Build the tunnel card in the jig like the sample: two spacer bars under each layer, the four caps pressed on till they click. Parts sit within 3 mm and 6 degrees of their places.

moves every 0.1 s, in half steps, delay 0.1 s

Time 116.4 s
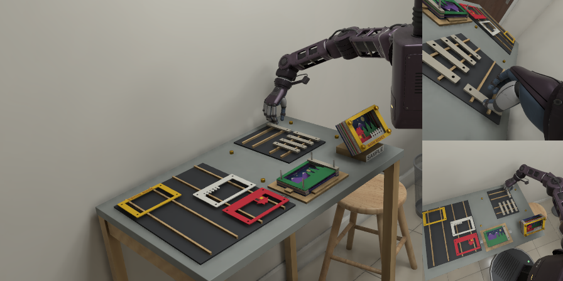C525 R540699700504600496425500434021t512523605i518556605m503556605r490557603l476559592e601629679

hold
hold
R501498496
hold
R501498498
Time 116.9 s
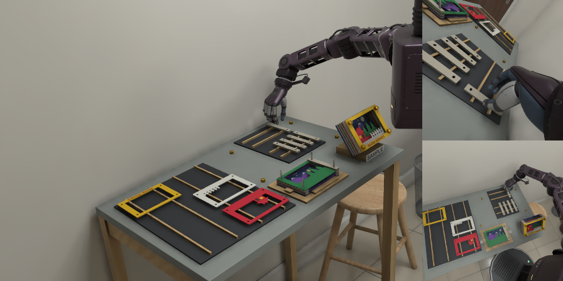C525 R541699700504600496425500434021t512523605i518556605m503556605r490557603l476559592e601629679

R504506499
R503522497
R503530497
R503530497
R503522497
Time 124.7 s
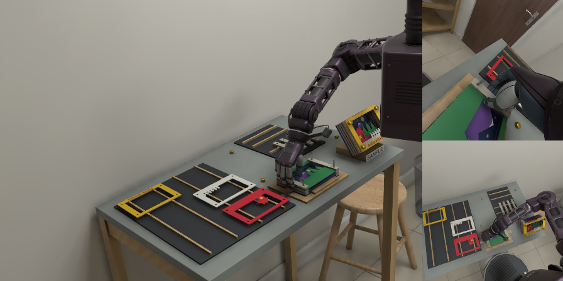C525 R538701591503600497430500428014t513525605i518553606m503552605r490550603l477548592e594633655

Rt500497500m500503500r500505500l500507500
Ri500501500l500506500
hold
R502482499t500500499r500500499
R501452497t500501500
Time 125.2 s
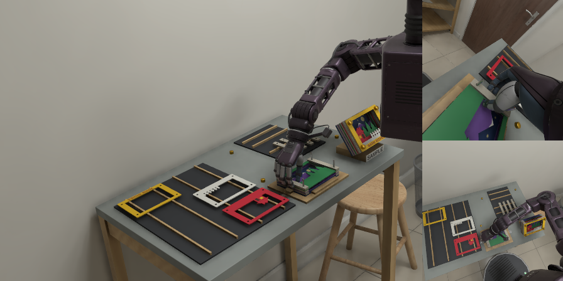C525 R538701591503600497430500428022t513522605i518556606m503556605r490557603l477557592e594633655

R499446498
R499468498
hold
hold
R501500497
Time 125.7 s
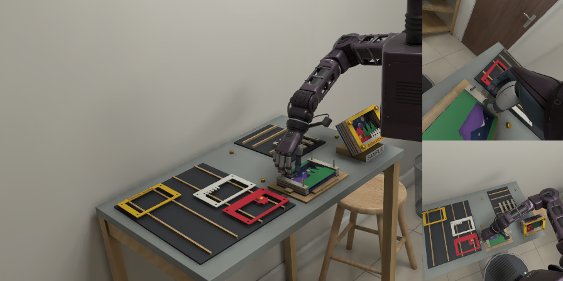C525 R538693591503600497430500428021t513523605i518556605m503556605r490556602l477558592e595628656

R492500495500508500500t500489500i500510500m500510500r500511500l500510500
R477502491500524500500
R468502487500536500500m500508500l500508500
R466502488500538500500
R466502488500538500500
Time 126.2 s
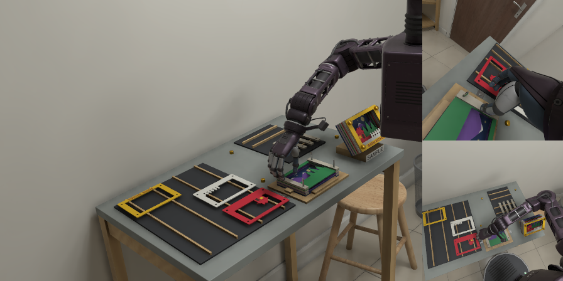C525 R533693590503600496418500442041t513513605i518566606m503566605r489567602l477568592e593632655

R469502489500538500500
R471502488498538501500e484526482
R472502490498538501500
R473502491500538500500
R475502490500538500500
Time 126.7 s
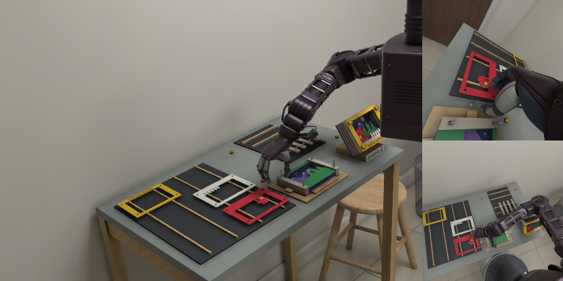C525 R525694588502600494404500474042t513512605i518566606m503566605r489567602l477568592e589640650

R474502489498538501500
R474502489498538501500
R475502490500538500500
R475502490501538502500e470514469
R474504489501538502500e462496470
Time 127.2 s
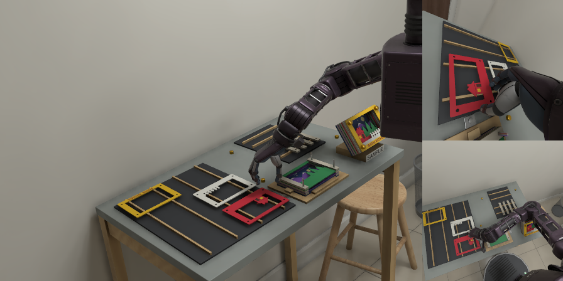C525 R518695586499600492400500509042t513512605i518566606m503566605r489567602l477568592e583647643

R474504489500538500500e455482472
R474502489498538501500e453476471
R474502489499538503500e453474468
R474504489501536502500e446456464
R472504490500538500500e440440458
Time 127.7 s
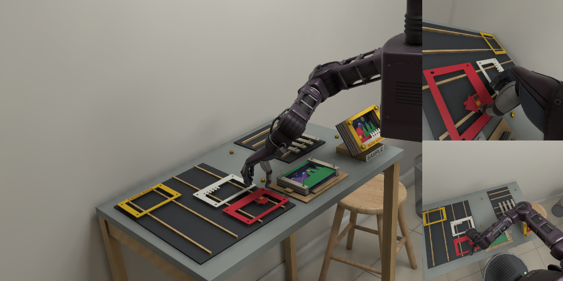C525 R511696583495600493410499543042t513512605i518566606m503566605r489567602l477568592e572643635

R470504491500538500500e440436451
R469506489500538500500e447446444
R471508488499538503500e456462440
R471512488499540503500e463476436
R477512491501530502500e473486448
